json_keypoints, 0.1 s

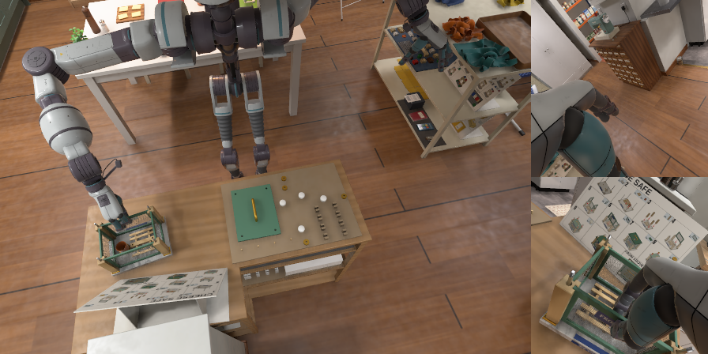R 633 -472 130, 0 3 -100, 96 27 1, 1, tips 21 48 153, 30 70 154, 6 69 152. L 267 739 409, 0 1 -100, -38 -92 -1, 119, tips 22 14 152, 30 -130 154, 6 -130 154. Base. Camera 1173 58 1210, -52 3 -86, 12 99 -4
{"right": {"points": [633.2, -475.4, 249.5, 623.0, -475.0, 129.5, 643.4, -469.1, 129.7], "thumb": [20.9, 47.5, 152.9], "index": [29.8, 69.5, 153.9], "middle": [5.6, 68.7, 152.0]}, "left": {"points": [267.2, 737.8, 529.4, 240.4, 674.9, 408.8, 293.2, 803.4, 410.0], "thumb": [21.5, 13.6, 151.9], "index": [29.9, -129.6, 153.6], "middle": [5.8, -130.1, 154.5]}, "base": [0.0, 0.0, 0.000]}

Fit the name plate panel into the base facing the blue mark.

{"right": {"points": [633.1, -475.4, 247.6, 623.5, -474.9, 127.6, 642.8, -469.4, 127.7], "thumb": [20.9, 48.5, 152.5], "index": [29.9, 69.6, 153.4], "middle": [5.5, 68.7, 151.5]}, "left": {"points": [267.5, 738.1, 529.4, 240.7, 675.1, 408.8, 293.5, 803.7, 410.0]}}
